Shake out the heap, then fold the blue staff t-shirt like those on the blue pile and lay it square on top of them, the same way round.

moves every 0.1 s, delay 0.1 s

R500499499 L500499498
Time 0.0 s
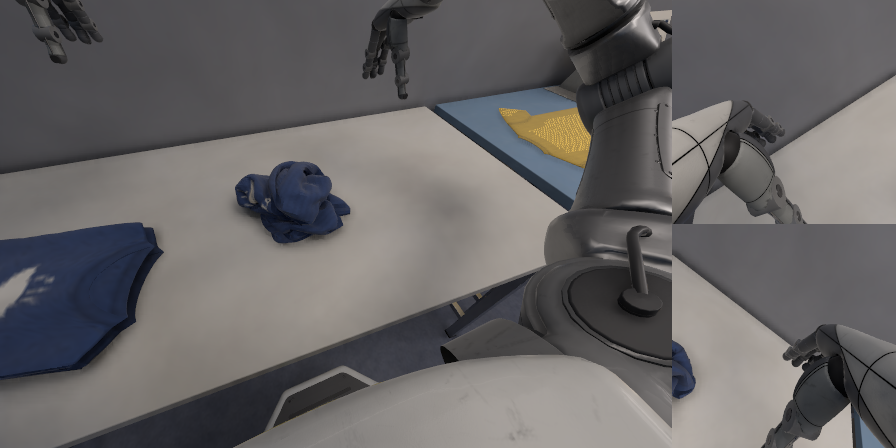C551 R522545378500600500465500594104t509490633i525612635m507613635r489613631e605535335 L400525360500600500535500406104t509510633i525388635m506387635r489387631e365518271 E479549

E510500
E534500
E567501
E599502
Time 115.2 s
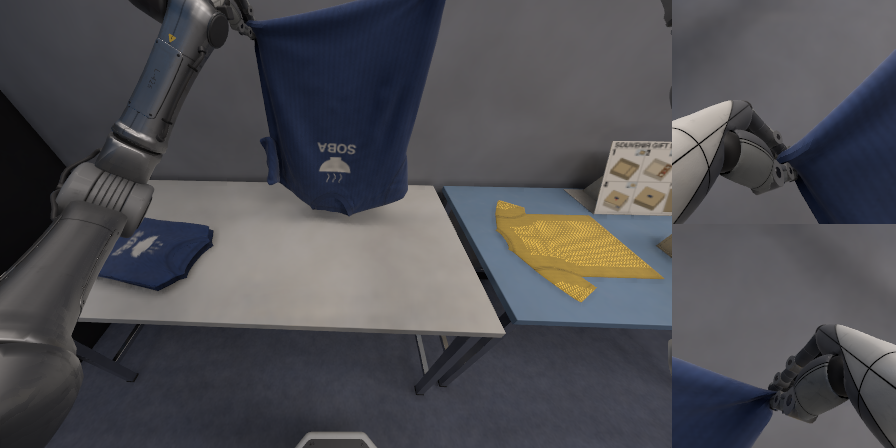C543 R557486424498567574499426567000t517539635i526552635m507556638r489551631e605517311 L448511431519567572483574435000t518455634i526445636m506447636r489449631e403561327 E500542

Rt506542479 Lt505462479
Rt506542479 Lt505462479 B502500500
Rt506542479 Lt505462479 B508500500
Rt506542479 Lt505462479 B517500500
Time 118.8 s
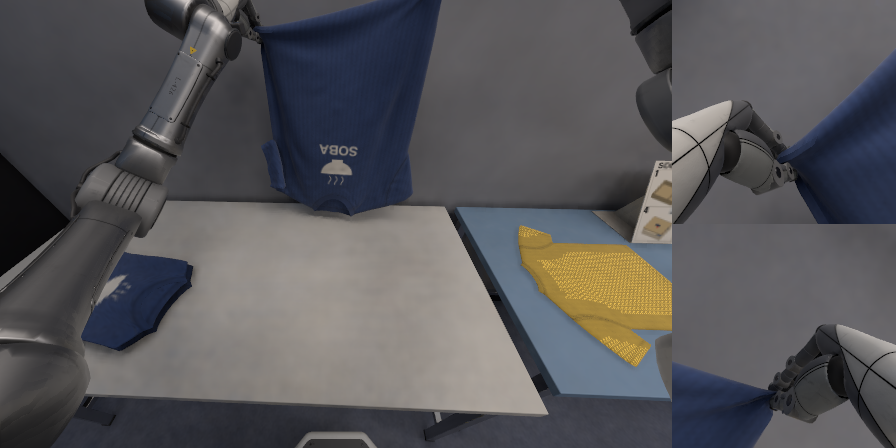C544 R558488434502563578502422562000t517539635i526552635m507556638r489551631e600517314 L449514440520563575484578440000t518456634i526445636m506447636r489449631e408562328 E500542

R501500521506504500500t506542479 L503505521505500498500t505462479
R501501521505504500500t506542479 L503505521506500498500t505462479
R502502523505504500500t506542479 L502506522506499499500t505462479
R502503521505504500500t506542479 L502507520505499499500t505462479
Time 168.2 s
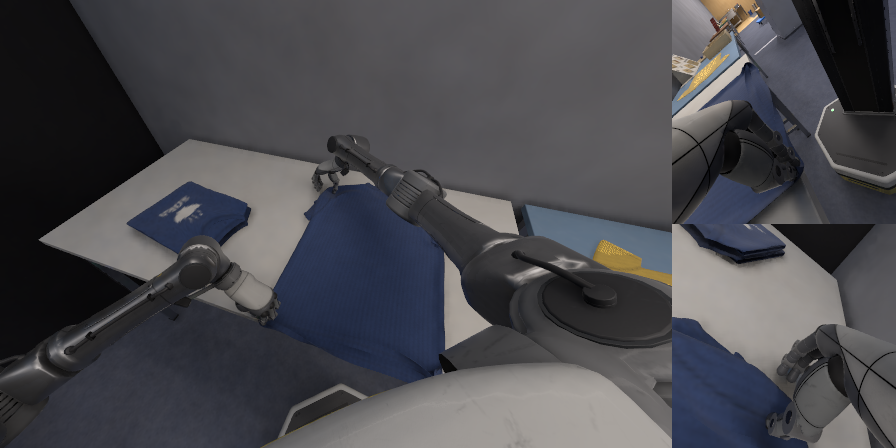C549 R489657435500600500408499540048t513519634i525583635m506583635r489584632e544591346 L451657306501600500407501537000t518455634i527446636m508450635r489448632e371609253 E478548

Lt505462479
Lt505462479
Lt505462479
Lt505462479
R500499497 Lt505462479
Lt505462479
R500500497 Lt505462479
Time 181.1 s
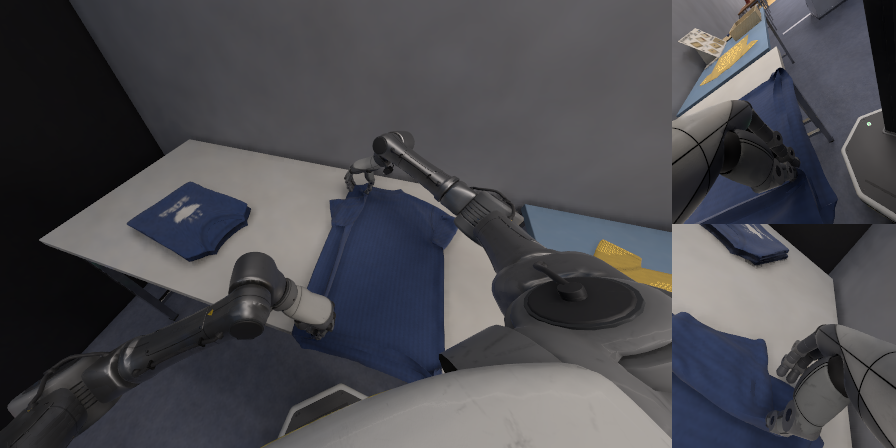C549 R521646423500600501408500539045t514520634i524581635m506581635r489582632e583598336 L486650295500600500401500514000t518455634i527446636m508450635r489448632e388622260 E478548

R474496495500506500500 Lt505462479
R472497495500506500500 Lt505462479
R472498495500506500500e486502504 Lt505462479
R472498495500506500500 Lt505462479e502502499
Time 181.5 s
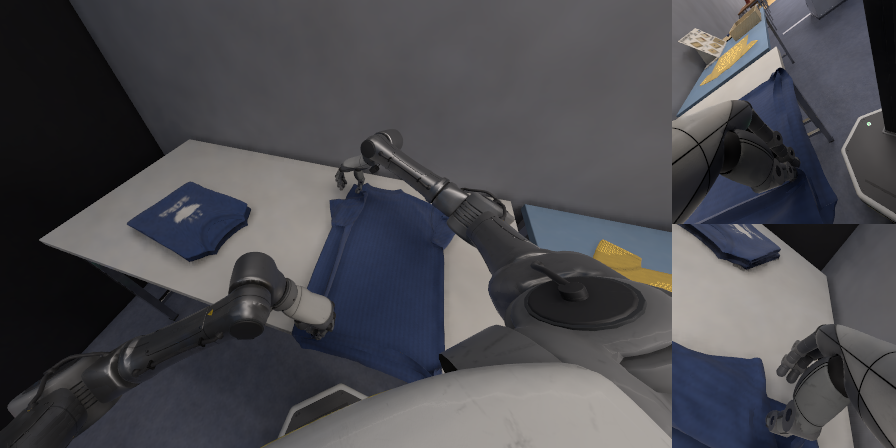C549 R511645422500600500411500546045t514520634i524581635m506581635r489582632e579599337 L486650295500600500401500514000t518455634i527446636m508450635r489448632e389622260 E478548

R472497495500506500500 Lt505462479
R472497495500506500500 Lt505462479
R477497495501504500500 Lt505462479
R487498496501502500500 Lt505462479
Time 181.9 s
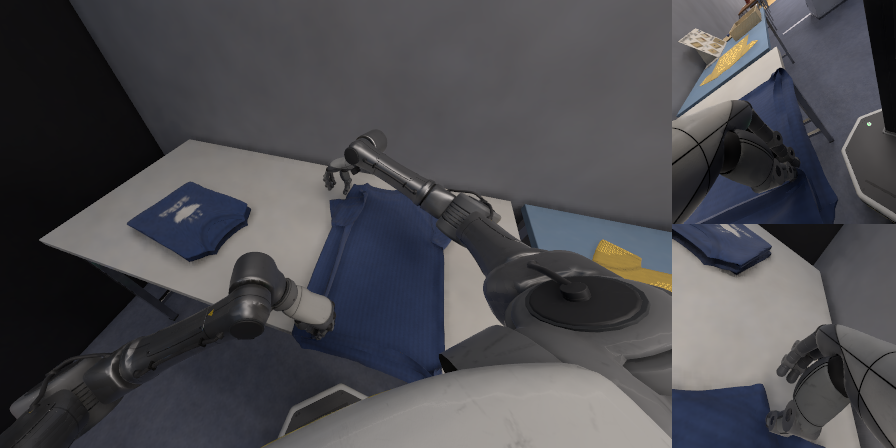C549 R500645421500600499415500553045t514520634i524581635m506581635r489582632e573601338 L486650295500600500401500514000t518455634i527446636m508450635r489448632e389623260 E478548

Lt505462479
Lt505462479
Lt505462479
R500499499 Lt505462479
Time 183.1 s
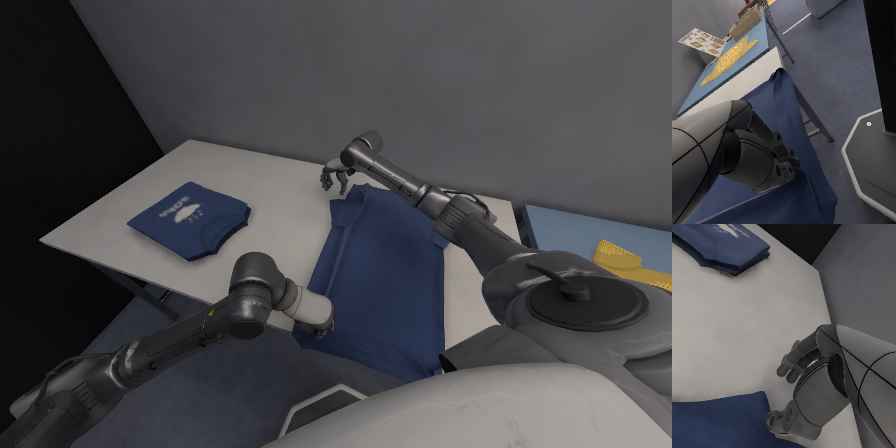C549 R497645420500600500416500555045t514520634i524581635m506581635r489582632e572602338 L486650295500600500401500514000t518455634i527446636m508450635r489448632e389622260 E478548

R495513496500488500500 Lt505462479
R493517495500485500500 Lt505462479
R493517495500486500500 Lt505462479
R495515496500490500500 Lt505462479
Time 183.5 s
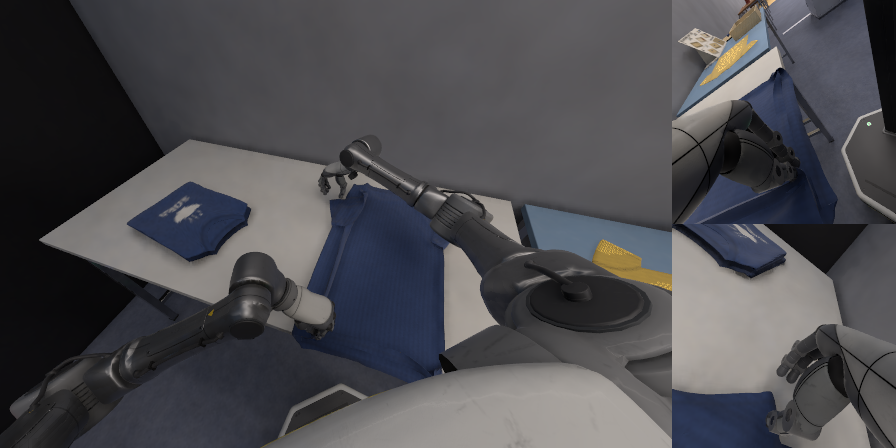C549 R496650419500600500409500542045t514520634i524581635m506581635r489582632e569601339 L486650295500600500401500514000t518455634i527446636m508450635r489448632e389622260 E478548

R498513497 Lt505462479
R499512498 Lt505462479
R499512498 Lt505462479
R499507498 Lt505462479
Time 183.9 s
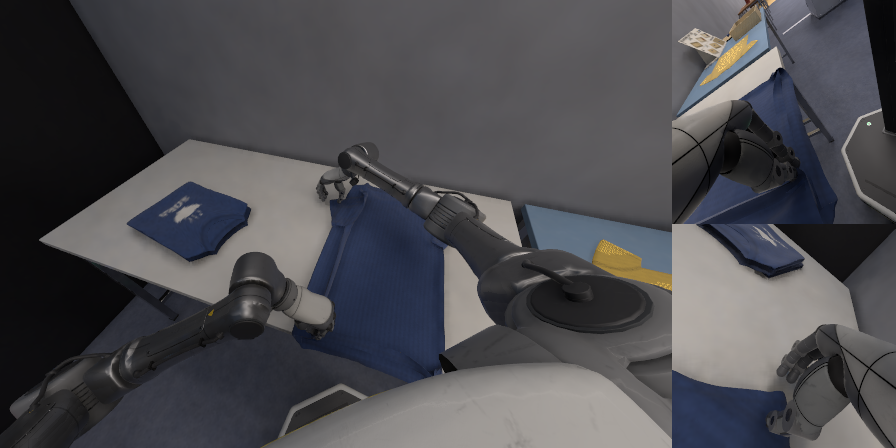C549 R494656419500600500406500534045t514520634i524581635m506581635r489582632e566602339 L486650295500600500401500514000t518455634i527446636m508450635r489448632e389622260 E478548

Lt505462479
Lt505462479
Lt505462479
R500499499 Lt505462479
Lt505462479
Rt501505500i500498501m500497500r500496500 Lt505462479
Rt501507500i500496501m500495500r500494500 Lt505462479
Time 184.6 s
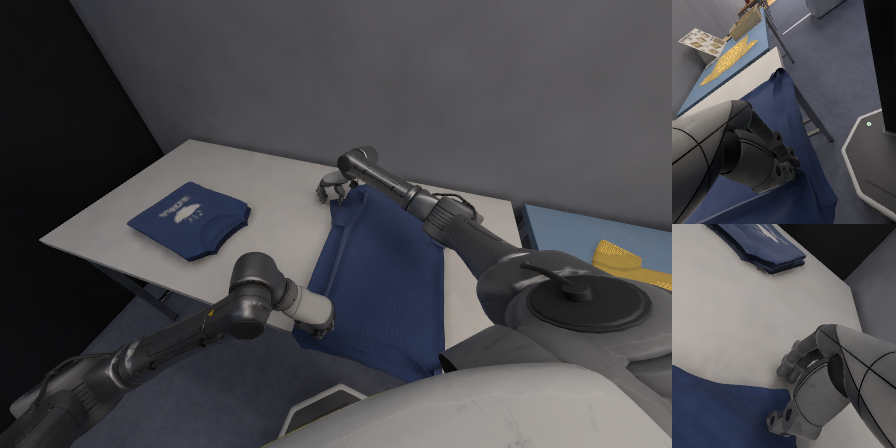C549 R494659419500600500406500534045t514520634i524581635m506581635r489582632e566603339 L486650295500600500401500514000t518455634i527446636m508450635r489448632e389622260 E478548

Rm500495500 Lt505462479
Rt501505500i500494500m500495500r500494500 Lt505462479
Rt501504500i500493500m500495500r500494500 Lt505462479
Rt501504500i500493500m500495500r500494500 Lt505462479
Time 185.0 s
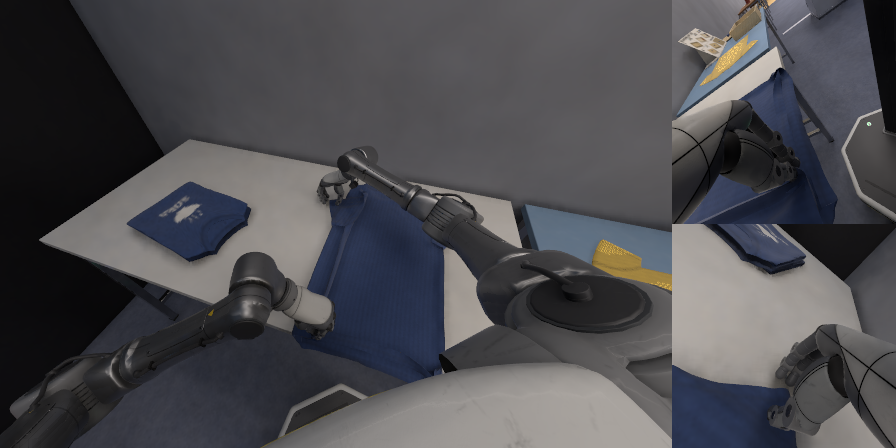C549 R494658419500600500406500534033t515527634i524577636m506576635r489575632e566603339 L486650295500600500401500514000t518455634i527446636m508450635r489448632e389622260 E478548

Rt501504500i500493500m500495500r500494500 Lt505462479
Rt501504500i500493500m500495500r500494500 Lt505462479
Rt501504500i500493500m500495500r500494500 Lt505462479
R500499499t501504500i500493499m500495500r500494499 Lt505462479
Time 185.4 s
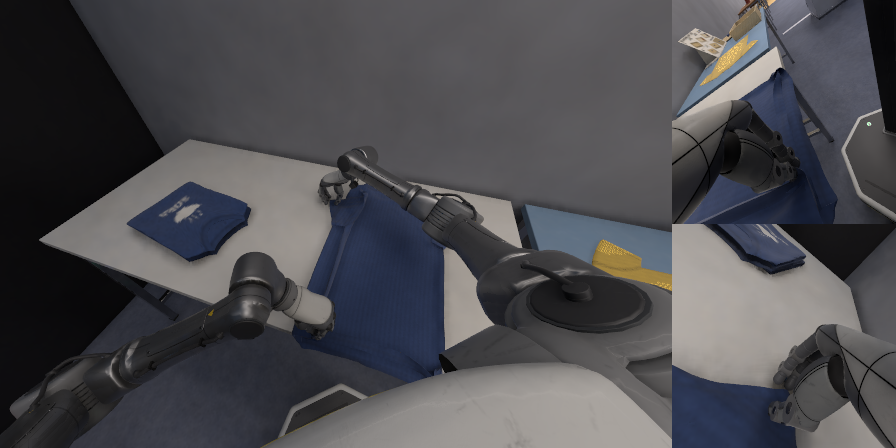C549 R494658419500600500406500534020t515532634i524568636m506570636r489567632e566603339 L486650295500600500401500514000t518455634i527446636m508450635r489448632e389622260 E478548

R500500499t501504500i500493499m500495500r500494499 Lt505462479
R500501499t501504500i500494500m500494500r500494500 Lt505462479
R500502498t501504500i500495500m500494500 Lt505462479
R499502498t501505500i500495500m500494500r500495500 Lt505462479
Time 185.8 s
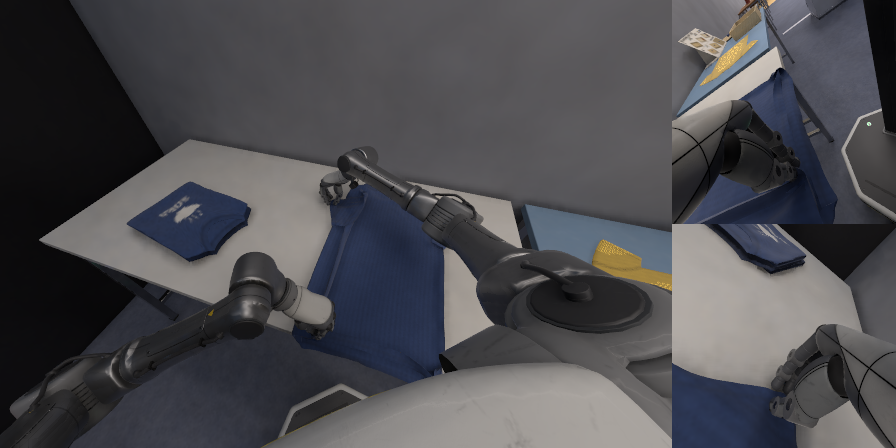C549 R494659419500600500406500534010t516536634i524560635m506564636r489561631e565603339 L486650295500600500401500514000t518455634i527446636m508450635r489448632e389622260 E478548

Rt501505500i500494499m500494500r500494500 Lt505462479
Rt501505500i500494499m500494500r500494500 Lt505462479
Rt501505500m500494499 Lt505462479
Rt501507498m500497499 Lt505462479
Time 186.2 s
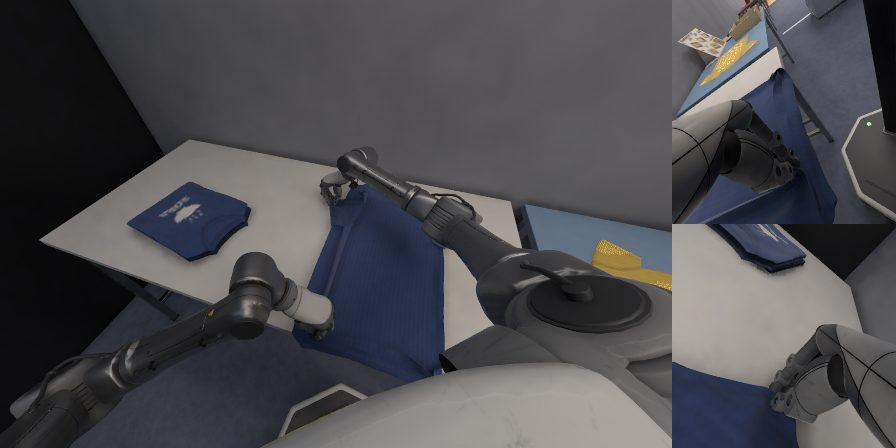C549 R494659419500600500406500534000t517540635i525554636m506556636r489553632e565603339 L486650295500600500401500514000t518455634i527446636m508450635r489448632e389623260 E478548

Rt503523491i497488495m500493496 Lt505462479
R500501499t505536483i494480491m499489494 Lt505462479
Rt505540479i493478489m499487493 Lt505462479
Rt505539479 Lt505462479
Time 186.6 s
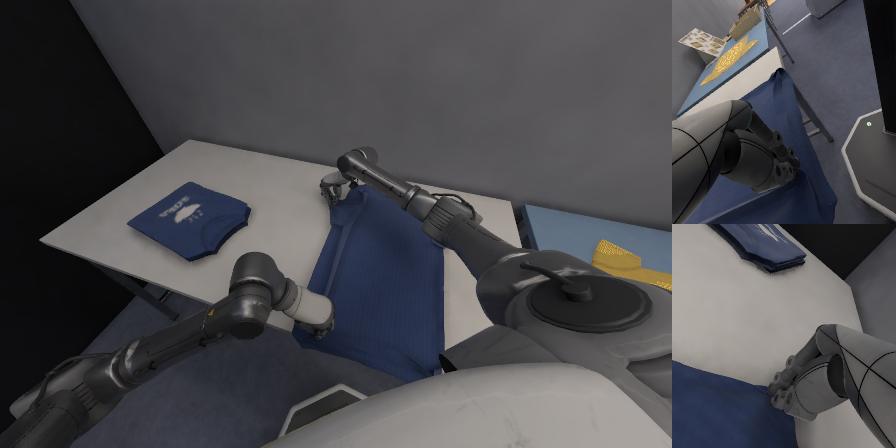C549 R494659419500600500406500534000t517543634i526552635m507554636r489552632e565603339 L486650295500600500401500514000t518455634i527446636m508450635r489448632e389623260 E478548

Rt505538479 Lt505462479
Rt505538480 Lt505462479
Rt505537480m501490494 Lt505462479
R500501498t505537480i493479489 Lt505462479
Rt505537480 Lt505462479
Rt505537480 Lt505462479
Rt505537480 Lt505462479
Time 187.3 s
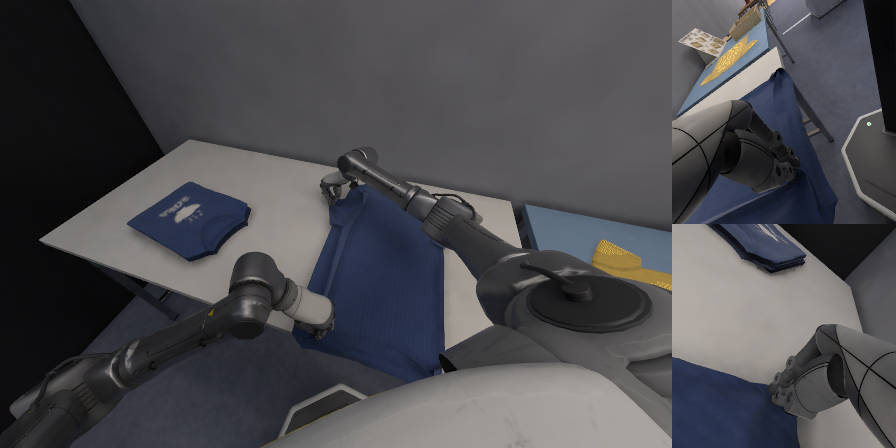C549 R494659419500600500406500534000t518545634i526552635m504552635r489551632e565603339 L486650295500600500401500514000t518455634i527446636m508450635r489448632e389622260 E478548

Rt505537480 Lt505462479
Rt505537480 Lt505462479
Rt505537480 Lt505462479
Rt505537480 Lt505462479
R502495498t505537480 Lt505462479
R507488497500501500500t505537480 Lt505462479
R512482497500502500500t505537480 Lt505462479
R513478496t505537480 Lt505462479
R513477496500502500500t505537480 Lt505462479
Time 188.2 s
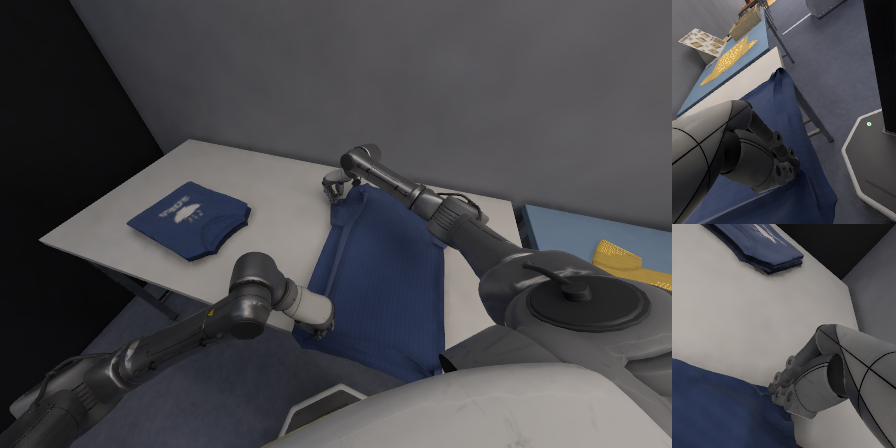C549 R497655418500600500407500536000t518545634i526553635m504552635r489551632e569603338 L486650295500600500401500514000t518455634i527446636m508450635r489448632e389622260 E478548

R513478497500502500500t505537480 Lt505462479
R513478498t505537480 Lt505462479
R512478497500501500500t505537480 Lt505462479
R515480496500502500500t505537480 Lt505462479
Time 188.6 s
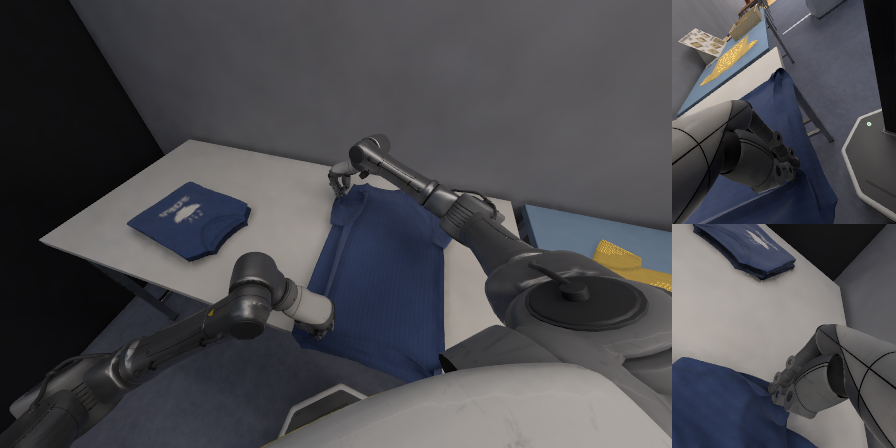C549 R503646417500600500407500538000t518545634i526553635m504552635r489551632e576600338 L486650295500600500401500514000t518455634i527446636m508450635r489448632e389622260 E478548

R520483495500503500500t505537480 Lt505462479
R525486495500503500500t505536480 Lt505462479
R527488494500503500500t505536480 Lt505462479
R526487495500503500500t505536480 Lt505462479
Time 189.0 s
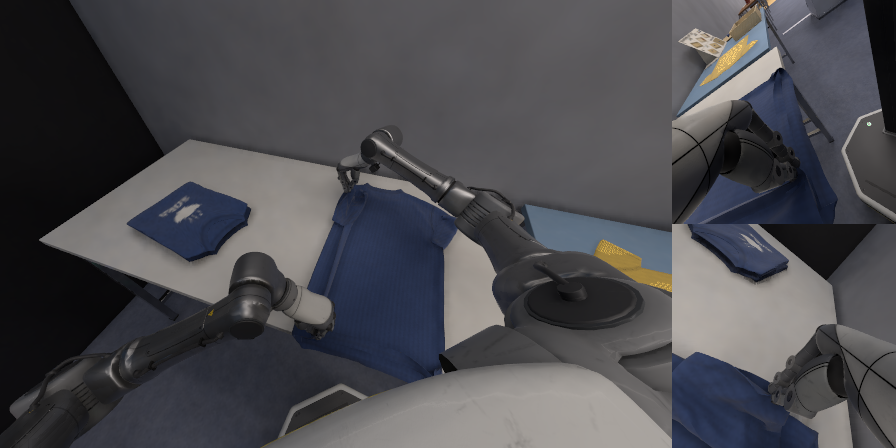C549 R511639416500600501409500541000t518545634i526553635m504552635r489551632e584598336 L486650295500600500401500514000t518455634i527446636m508450635r489448632e389622260 E478548

R526487494499503500500t505537480 Lt505462479
R526487495499503500500t505536480 Lt505462479
R526487494500503500500t505536480 Lt505462479
R525491494500502500500t505536480 Lt505462479
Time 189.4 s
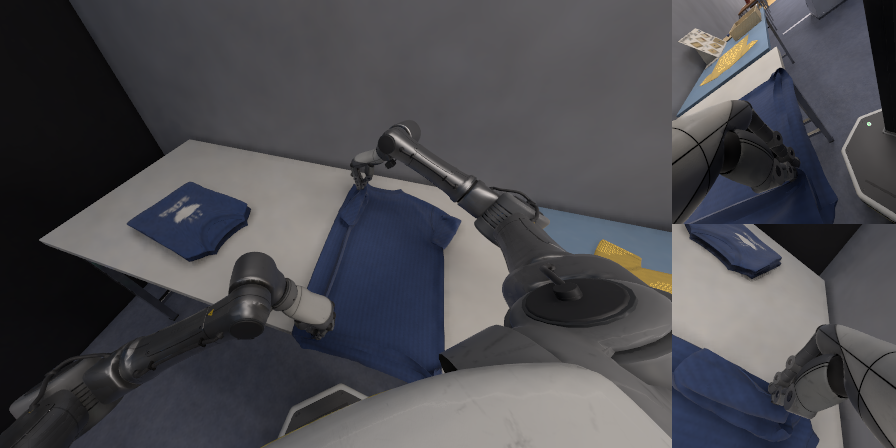C549 R522635414500600500411500545000t518545634i526553635m504552635r489551632e593596332 L486650295500600500401500514000t518455634i527446636m508450635r489448632e389622260 E478548

R523502495t505536480 Lt505462479
R522510496t505536480 Lt505462479
R521513495t505536480 Lt505462479
R521512495t505536480 Lt505462479
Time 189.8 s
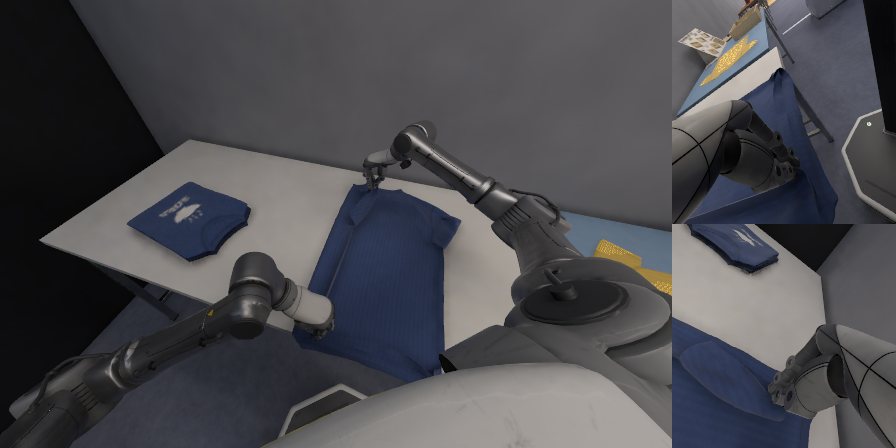C549 R532635412500600500412500547000t518545634i526553635m504552635r489551632e600595328 L486650295500600500401500514000t518455634i527446636m508450635r489448632e389622260 E478548

R521511495t505536480 Lt505462479
R522512494t505536480 Lt505462479
R522512494t505536480 Lt505462479
R520512495t505536480 Lt505462479
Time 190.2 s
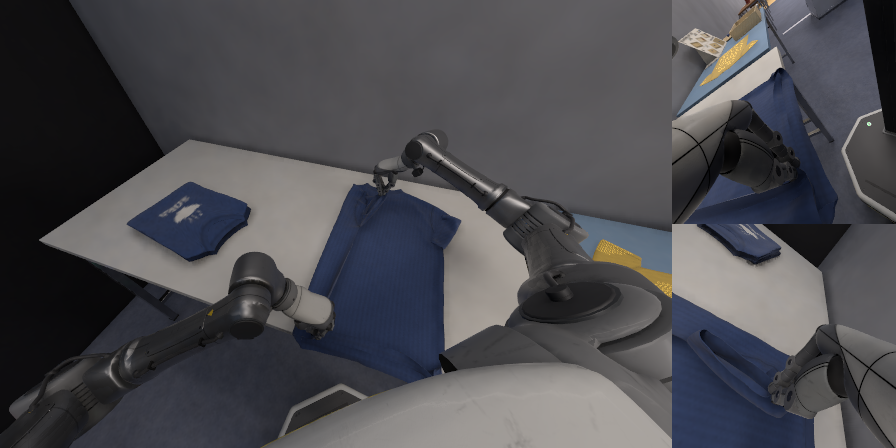C549 R540640411500600500412500547000t518545634i526553635m504552635r489551632e605596323 L486650295500600500401500514000t518455634i527446636m508450635r489448632e389622260 E478548

R516513496t505536480 Lt505462479
R513514497t505536480 Lt505462479
R512514496t505536480 Lt505462479
R512513496t505536480 Lt505462479
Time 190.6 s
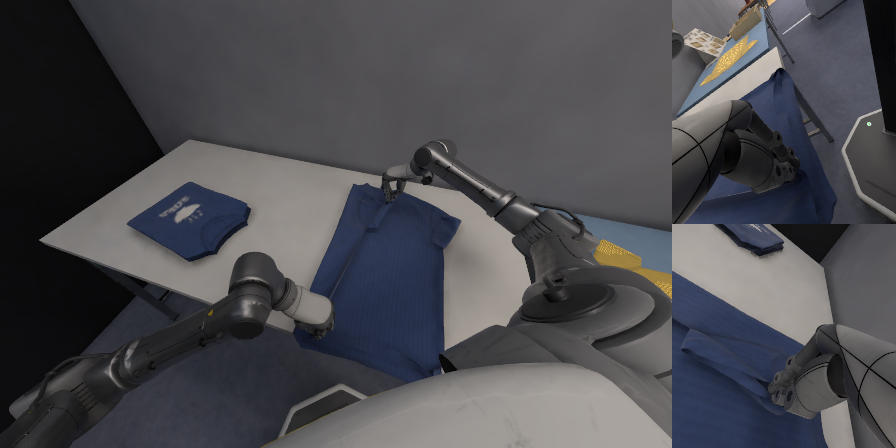C549 R549647409500600500412500547000t518545634i526553635m504552635r489551632e608597320 L486650295500600500401500514000t518455634i527446636m508450635r489448632e389622260 E478548

R513513496t505536480 Lt505462479
R510511496t505536480 Lt505462479
R505505497t505536480 Lt505462479
Rt505536480 Lt505462479
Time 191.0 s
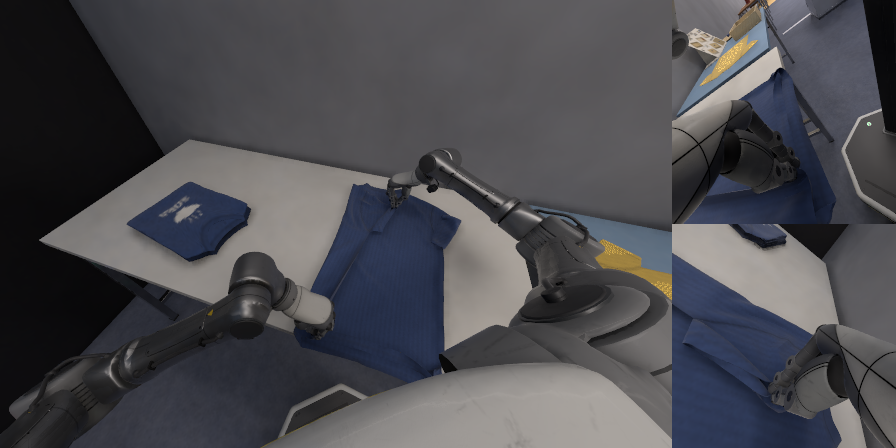C549 R554652408500600500412500547000t518545634i526553635m504552635r489551632e610599317 L486650295500600500401500514000t518455634i527446636m508450635r489448632e389622260 E478548

Rt505536480 Lt505462479
Rt505536480 Lt505462479
Rt505536480 Lt505462479
R499499499t505536480 Lt505462479
R498500500t505536480 L500502499t505462479
R496502501t505536480 L499505498t505462479
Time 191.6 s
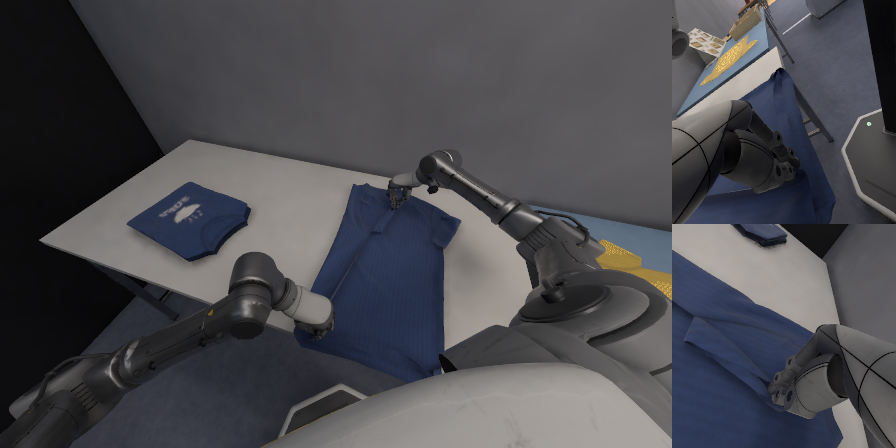C549 R554653408500600500412500547000t518545634i526553635m504552635r489551632e610599317 L486650295500600500401500514000t518455634i527446636m508450635r489448632e389622260 E478548

R496503501t505536480 L499507498t505462479
R496503500t505536480 L499507499t505462479
R495503500t505536480 L499507499t505462479
R495503500t505536480 L499507498t505462479
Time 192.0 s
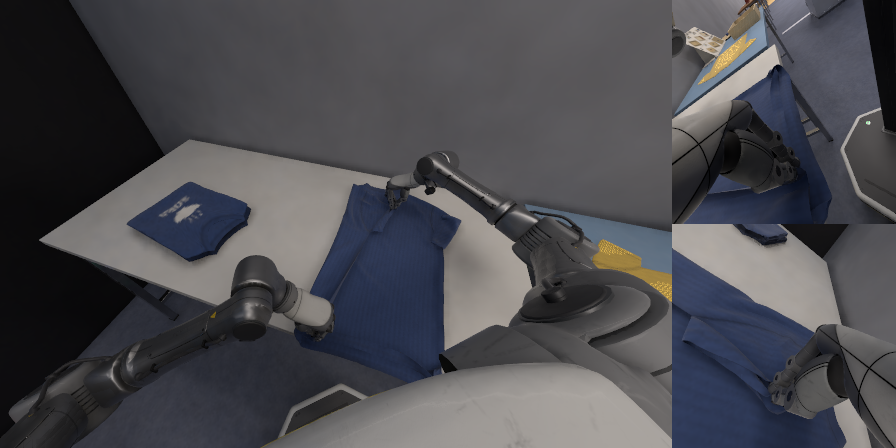C549 R553655409500600500412500547000t518545634i526553635m504552635r489551632e609600318 L486653295500600500401500514000t518455634i527446636m508450635r489448632e389623259 E478548

R495503501t505536480 L499507498t505462479
R496503501t505536480m501489494 L499506499t505462479
Rt505536480 L499504499t505462479
R499500499t505536480 Lt505462479
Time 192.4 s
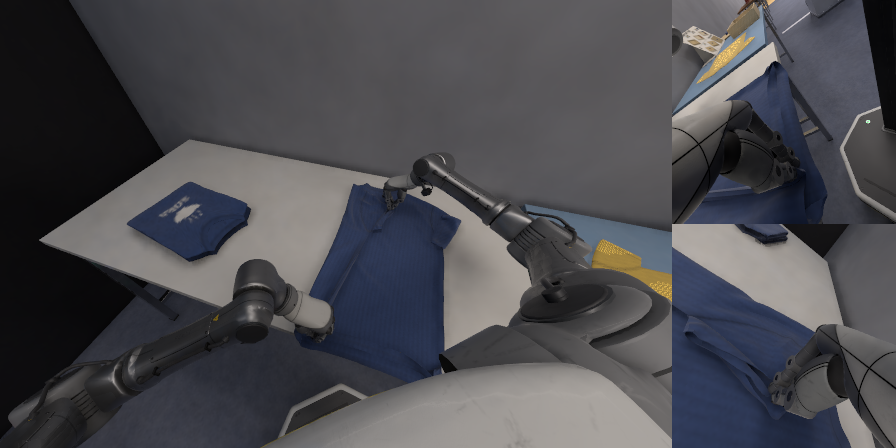C549 R551657409500600500412500547000t518545634i526553635m505552635r489551632e607601319 L486656295500600500401500514000t518455634i527446636m508450635r489448632e389624257 E478548

Rt505537480 Lt505462479
Rt505537480 Lt505461479
Rt505537480 Lt505462479
Rt504532483i494481490m500491495r500502500 Lt504466482i493520490m498508495r500498500
Rt500512494i498497498m501505499r500512501 Lt500487493i498501499m499496499r499488501
Rt497487499i501518501m501516500r500522501 Lt497512499i499485500m500478501r500478501
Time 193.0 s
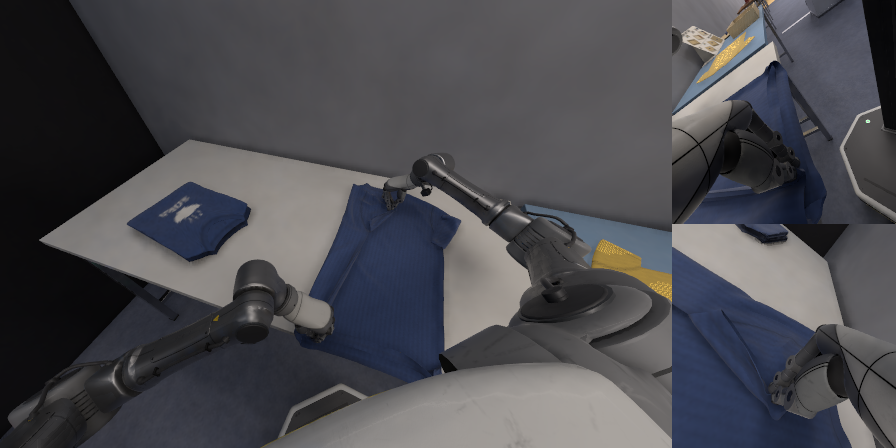C549 R551657410500600500412500547000t518546634i526553635m505553635r489552632e607601319 L486656295500600500401500514000t518455634i527446636m508450635r489448632e389624257 E478548

R500498499t496476501i500525500m502527500r500525500 Lt496525500i500477500m500474501r500475500
Rt495470501i499523500m501524500r500516499 L500499499t495529501i500476499m499477501r500484499
Rt497482501i498515499m500514500r500510499 Lt496525500i499484499m498485500r500490499
Rt499494500i499505499m500504500 Lt498516499i499494500m499494500
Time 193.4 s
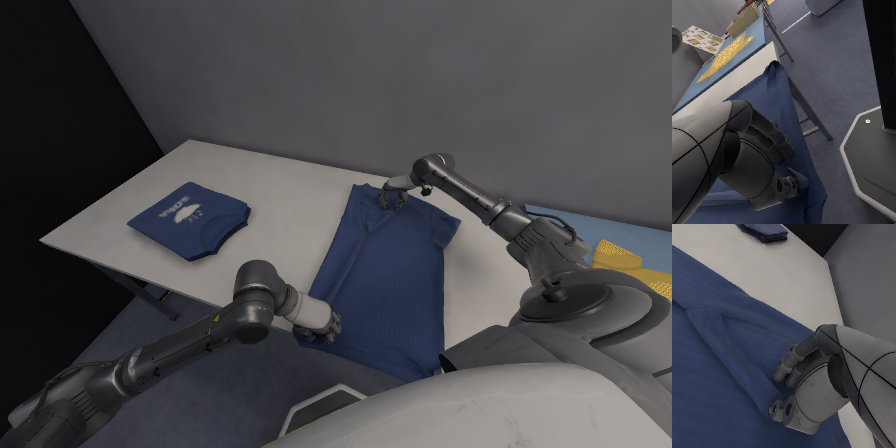C549 R551657410500600500412500547025t515531634i526572636m506573635r489575632e607601319 L486657295500600500401500514024t515469634i526429636m508428636r489425632e389624257 E478548

hold
hold
Rt500501500 Lt501496501i500501500
Lt501493501
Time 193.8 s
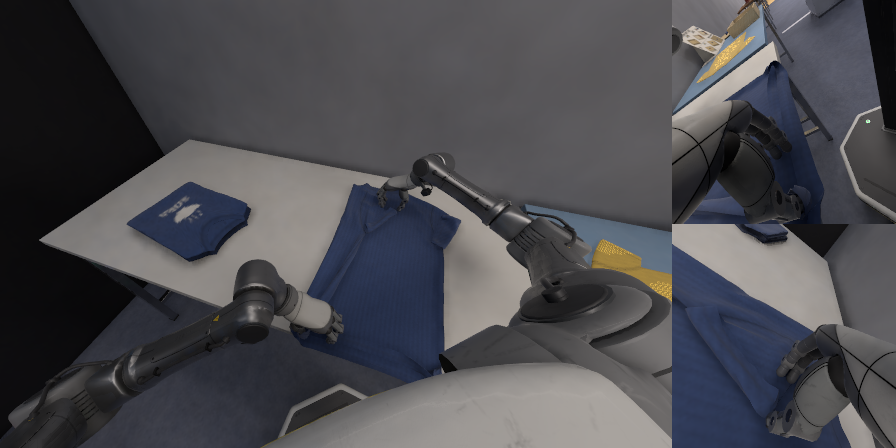C549 R551657410500600500412500547045t514520634i525581635m507581635r489581631e607601319 L486656295500600500401500514054t512489633i525419636m507419635r489419631e389624257 E478548

Lt501492501
Lt501494500
hold
hold
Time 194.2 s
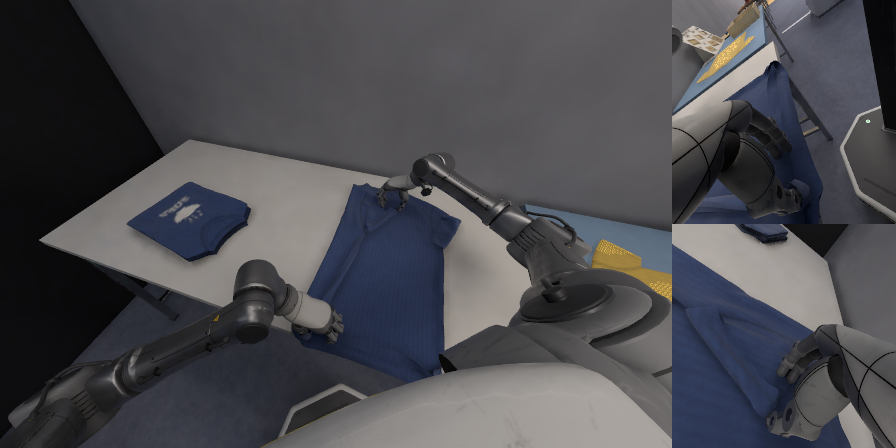C549 R551657410500600500412500547044t514521634i525581635m507581635r489581631e607601319 L486656295500600500401500514046t513481634i525419636m507419635r489419631e389624257 E478548

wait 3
R499498498
L500498499
R501495499 L500495498
R503489499 L502490496
